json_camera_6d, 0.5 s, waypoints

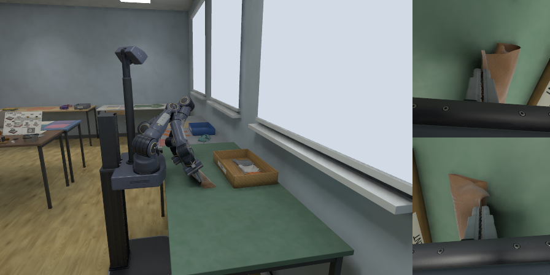R -40 261 1554, 41 82 39, -81 53 -24, 2. L -136 212 1732, 41 82 40, 82 -53 24, 2. Base. Camera 688, 0 -97 -25
{"right": {"position": [-0.040, 0.261, 1.554], "rotation": [0.407, 0.221, -0.886, -0.814, 0.527, -0.243], "gripper": 0.002}, "left": {"position": [-0.136, 0.212, 1.732], "rotation": [-0.408, -0.231, 0.883, 0.816, -0.526, 0.239], "gripper": 0.002}, "base": [0.000, 0.000, 0.000]}

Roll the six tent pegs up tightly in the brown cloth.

{"right": {"position": [-0.043, 0.272, 1.555], "rotation": [0.407, 0.225, -0.885, -0.808, 0.542, -0.234], "gripper": 0.000}, "left": {"position": [-0.137, 0.226, 1.734], "rotation": [-0.413, -0.228, 0.882, 0.809, -0.537, 0.240], "gripper": 0.002}, "base": [0.000, 0.000, 0.000]}
